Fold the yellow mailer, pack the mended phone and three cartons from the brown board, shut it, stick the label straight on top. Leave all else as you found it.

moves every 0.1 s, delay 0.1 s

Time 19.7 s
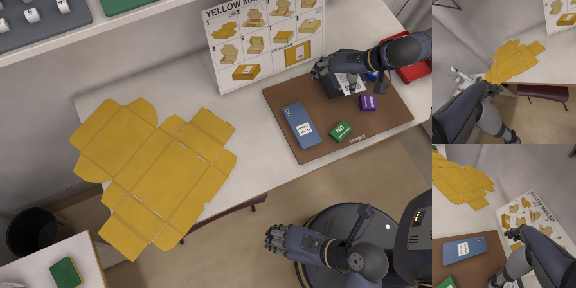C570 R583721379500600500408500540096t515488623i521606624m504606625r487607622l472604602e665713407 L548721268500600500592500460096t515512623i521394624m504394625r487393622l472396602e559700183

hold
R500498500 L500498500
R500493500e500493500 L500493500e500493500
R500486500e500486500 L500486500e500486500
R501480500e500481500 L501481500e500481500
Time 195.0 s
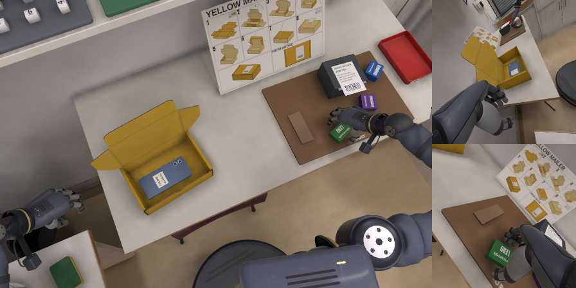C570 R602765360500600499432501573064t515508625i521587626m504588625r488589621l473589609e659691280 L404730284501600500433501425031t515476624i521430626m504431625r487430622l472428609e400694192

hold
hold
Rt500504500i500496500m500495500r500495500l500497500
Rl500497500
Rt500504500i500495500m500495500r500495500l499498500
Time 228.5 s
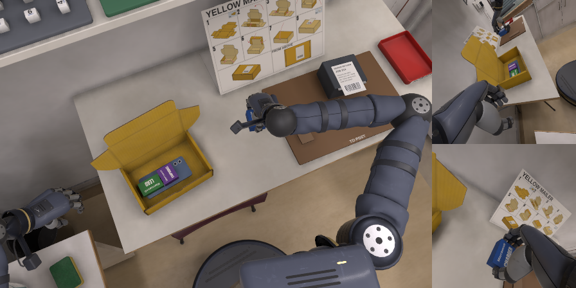C570 R524734355500600500476500597052t515512624i521580625m504580625r487580622l472575609e614687339 L404730284501600500433501425031t515476624i521430626m504431625r487430622l472428609e400693192

R450500473500490501500e452500516
R450499474500491501500e448499512
R450501474500491500500e446499509
R449501476500491500500e448502506
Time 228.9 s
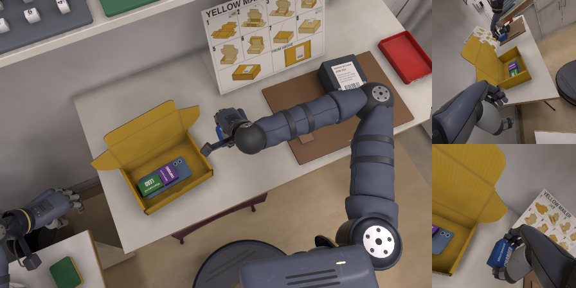C570 R502735343500600500462500593052t515512624i521580625m504580625r487580622l472575609e592686346 L404731284501600500433500425031t515476624i521430626m504431625r487430622l472428609e400694192

R448501477500491501500e446501501
R449504478500492501500e449503498
R452507479500492501500e453504495
R459514482500493500500e460506494
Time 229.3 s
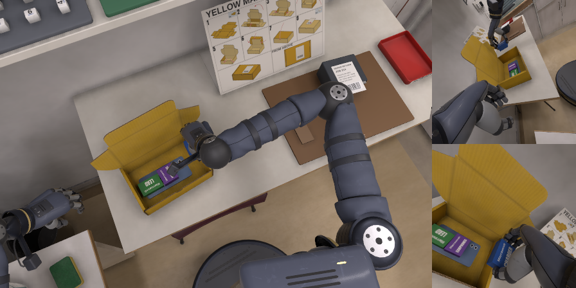C570 R480736333500600500450500587052t515512624i521580625m504580625r487580622l472575609e568687347 L404730284501600500433501425031t515476624i521430626m504431625r487430622l472428609e400693192

R475524490
R491530496500499501500
R500521500
R502507501
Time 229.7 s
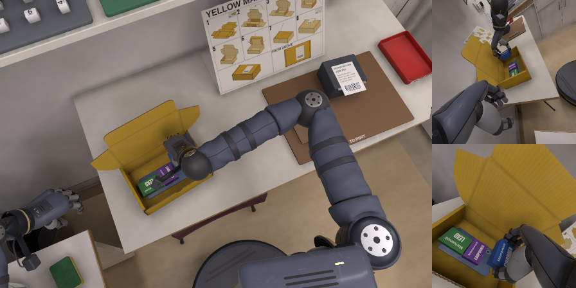C570 R470747328500600499446501584052t515512624i521580625m504580625r487580622l472575609e557692344 L404730284501600500433501425031t515476624i521430626m504431625r487430622l472428609e400694192

hold
hold
R500511500
R500521500
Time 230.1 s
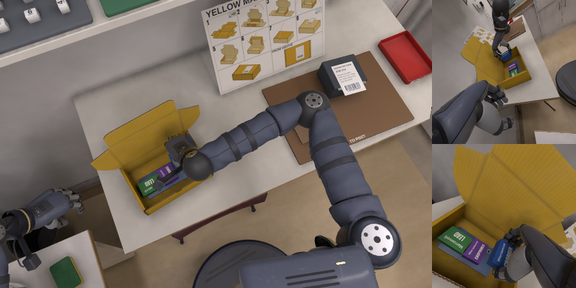C570 R470748329499600500446500584052t515512624i521580625m504580625r487580622l472575609e557693344 L404730284501600500433501425031t515476624i521430626m504431625r487430622l472428609e400694192

R501523500
R500521500
R500520500e500508499
R500517500
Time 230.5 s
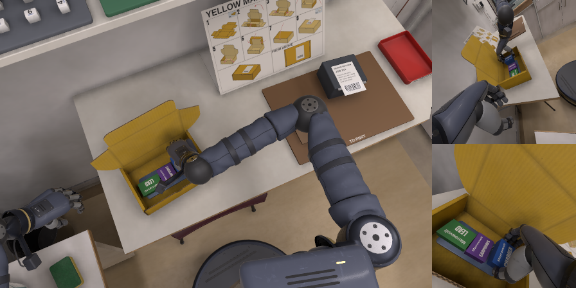C570 R471758329500600499446500584052t515512624i521580625m504580625r487580622l472575609e557699344 L404730284501600500433501425031t515476624i521430626m504431625r487430622l472428609e400694192

R500513500
R501509500
R501505500
R500501500
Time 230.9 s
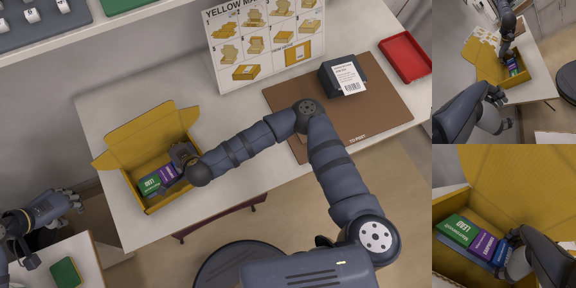C570 R471763329500600500446500584052t515512624i521580625m504580625r487580622l472575609e557702343 L404730284501600500433501425031t515476624i521430626m504431625r487430622l472428609e400694192

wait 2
Rt500517498i500491499m500494499r500497500
Rt500506500i500497500m500498500r500499500
Rt500499500i500501500m500501500r500501500l500501500
Rt500498500i500502500m500502500r500502500l500503500
Rt500497500i500503500m500504500r500504500l500504500
Rt500496500i500504500m500504500r500505500l500505500
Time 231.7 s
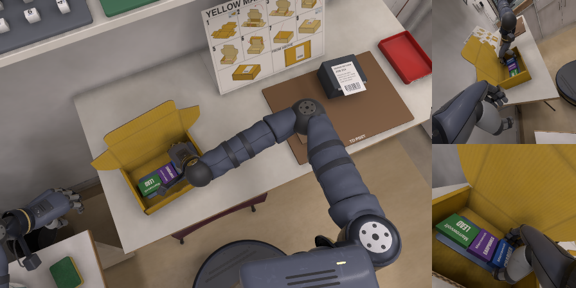C570 R471763329500600500446500584057t515509624i521582625m504581626r487581622l472577609e557702343 L404730284501600500433501425031t515476624i521430626m504431625r487430622l472428609e400694192

Rt500498500m500504500l500510500
hold
R500499500t500501500i500501500
R500495500
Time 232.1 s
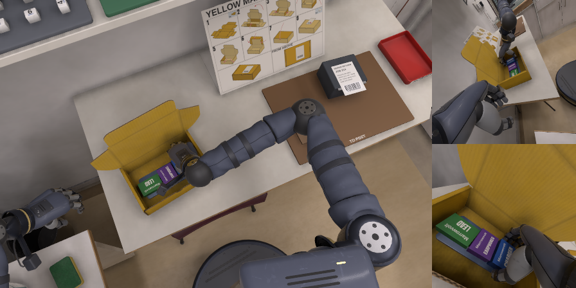C570 R471763329500600500446500584063t515507625i521585625m504586625r487585622l472588609e557702343 L404730284501600500433501425031t515476624i521430626m504431625r487430622l472428609e400694192

R500488500
R501476500
R501466500e501479503
R500461500
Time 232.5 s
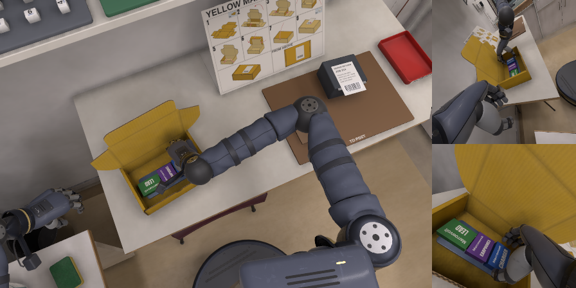C570 R471756329499600500446500584062t515508625i521585626m504586625r487586622l472588609e557699344 L404730284501600500433501425031t515476624i521430626m504431625r487430622l472428609e400694192

R500463500
R500477500
hold
hold
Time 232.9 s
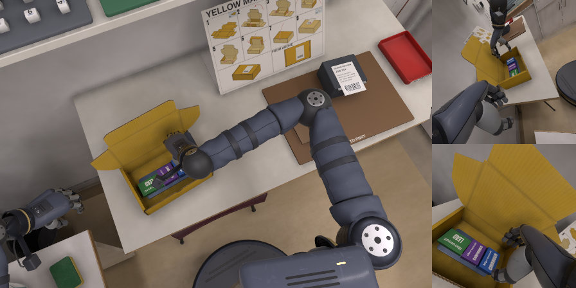C570 R471743329499600500446500584062t515508625i521585625m504586625r487586622l472588609e557691344 L404730284501600500433501425031t515476624i521430626m504431625r487430622l472428609e400694192

hold
hold
R499476499502500501500t500504500i500496500m500496500r500496500l500496500
R497453498504500502500t500512500i500488500m500488500r500488500l500488500e497472499
R496444498505500503500m500488500
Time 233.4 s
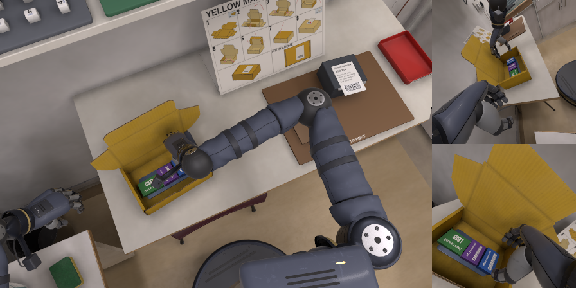C570 R470740329499600501446499584061t515508625i521585626m504585626r487585622l472587609e557689344 L404730284501600500433501425031t515476624i521430626m504431625r487430622l472428609e400694192

R496444497505500503500t500511500i500489500m500489500r500489500l500490500 L503500502500501500500
R496444498505500503500t500503500l500496500 L519505514500504501500
R496446499504500502500t500503500l500497500e497470495 L536511527500508501500
R495448504503500502500i500498500e496470493 L544514534500510500500
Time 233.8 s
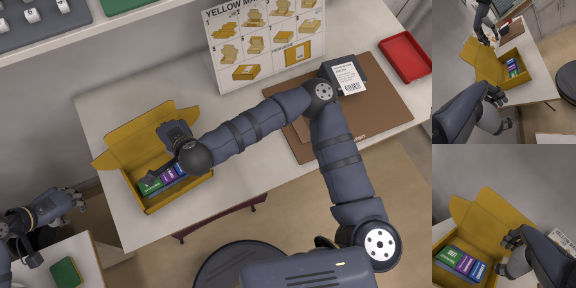C570 R468715328494599508446490584035t515521625i521571626m504571626r487571622l472574610e555676343 L407731286500600500431500427031t515476624i521430626m504431625r487430622l472428609e399695194

R491453510503500502500t501509498i500495499m500497499e497474493 L544514535500511500500
R485467519501499501500t500502500i500500499m500499500 L544514533500511500500
R479482529498499500500i500501500 L541514531500510500500
R478494535496500500500m500501500 L531520524500507500500
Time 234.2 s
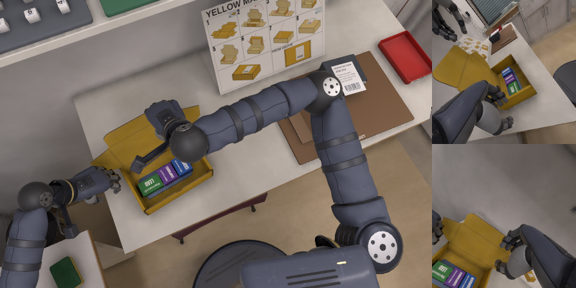C570 R464695332492599512446486583026t515526624i521567625m504569625r487570622l472573609e554666340 L426737301500600500420500439031t515476624i521430626m504431625r487430622l472428609e399699212

R480503534496500499500 L520525516501505500500
R487514521 L510526507
R494522507 L503524501
R499526500 L500523499
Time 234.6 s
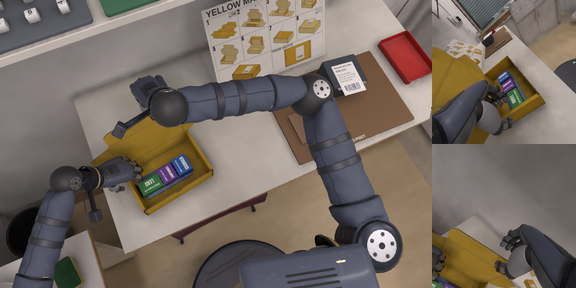C570 R456696345494600506446491584031t515524625i521570625m504570625r487570622l472573609e549669340 L436747309500600500416500446031t515476624i521430626m504431625r487430622l472428609e401705221

R501524499 L500522499500500500500
R501516500e502505502 L500514500e500502499
hold
hold
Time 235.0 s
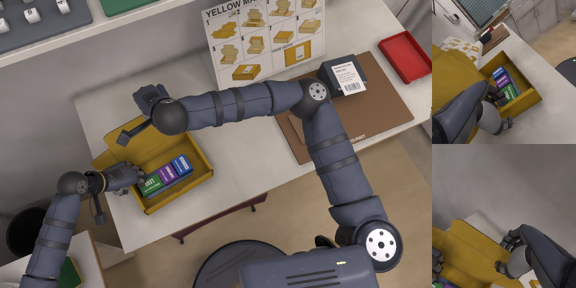C570 R455706345493600507446491584031t515524625i521569625m504570625r487570622l472573609e550673341 L436756309500600500416500446031t515476624i521430626m504431625r487430622l472428609e401708221

hold
hold
hold
R501500501
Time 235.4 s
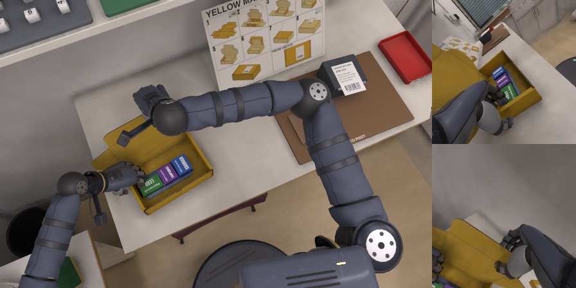C570 R455705345493600507446490584031t515524625i521569625m504570625r487570622l472573609e550673341 L436756309500600500416500446031t515476624i521430626m504431625r487430622l472428609e401708221

R501500501 L501500501
hold
hold
hold
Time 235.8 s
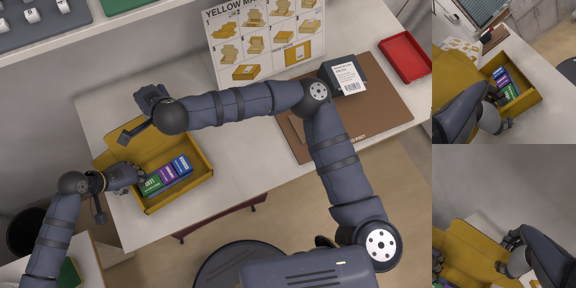C570 R455706346493600507446490584031t515524625i521569625m504570625r487570622l472573609e550673341 L436756309500600500416500446031t515476624i521430626m504431625r487430622l472428609e401708221

Rt500506500i500495500m500495500r500494500l500495500 Lt500495500i500506500m500505500r500505500l500505500
hold
Rt500506500i500495500m500495500r500494500l500495500 Lt500495500i500506500m500505500r500505500l501505500
Rt500505500i500495500m500495500r500494500l501494500 Lt500495500i500506500m500505500r500505500l501505500
Rt500505500i500495500m500495500r500494500l501494500 Li500506500m500505500r500505500l500505500
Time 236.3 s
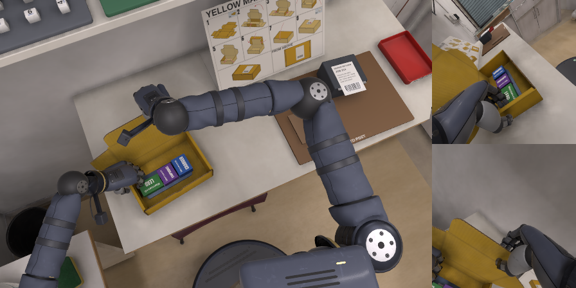C570 R455706346493600507446490584019t515530625i521564625m504564625r487564622l472567609e550673341 L436756309500600500416500446020t515471624i521436626m504436625r487435622l472433609e401708221

Rt500505500i500495500m500495500r500494500l500494500 Lt500496500i500506500m500505500r500505500l500505500
Rt500505500i500494500m500495500r500494500l500494500 Lt500496500i500506500m500505500r500505500l500505500
Rt500505500i500495500m500495500r500494500l500494500 Lt500495500i500506500m500505500r500505500l500505500
Rt500505500i500494500m500495500r500494499l500494500 Lt500495500i500507500m500505500r500505500l500505500
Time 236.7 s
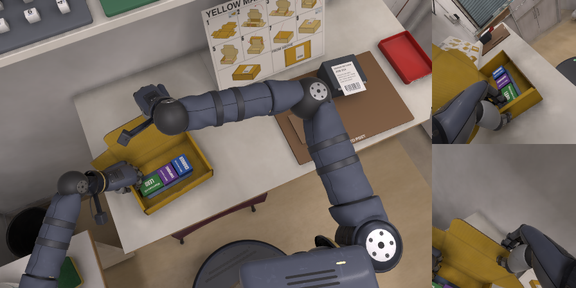C570 R455706346493600507446490584007t515536625i521558626m504558625r487556622l472560610e550673341 L436756309500600500416500446009t515467625i521443626m504442626r487441622l472440609e401708221

Rt500506500i500494500m500495500l500494500 Lt499500500i500501499m500506500r500506500l500505500
Rt500501500m500495500r500499499 Lt500491497i499507497m500502498r500508500l500507500
Rt501514495i499494497m501498499r501497499l501497499 Lt502477491i499513494m500505497r501503499
Rt503528487i499488493m501496496r501496498 L499500499t504464483i498519492m501507495r501506497
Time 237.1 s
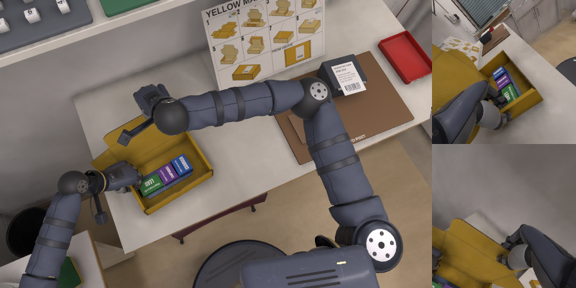C570 R456705346493600507446490583000t515537626i521552626m504553626r487553622l472554610e550673341 L436756309500600500416500446006t515466625i521446626m504445626r487446623l472447609e401708221

Rt505538479i499483491m501493495r501495498l501498499 Lt505462481i498520491m501508496r501507497l501502499
Rt504535481 Lm501509496r501506497l501503499
Ri499482491m500492496 Lm500508496
Ri501481491 Lr501506497
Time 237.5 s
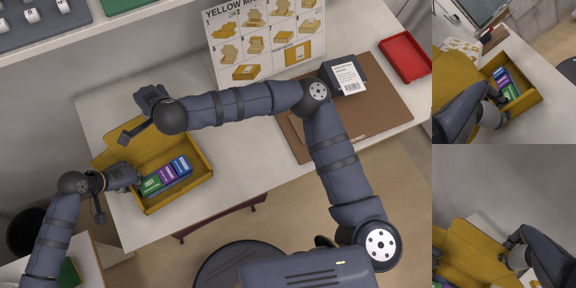C570 R455706345493600507445491583000t515541624i518552625m505553624r487553622l472554609e550673341 L436756309500600500416500446004t516465625i523447626m505446625r487446622l472447610e401708221

Li496520490
Ri498482491
hold
hold
R500498499
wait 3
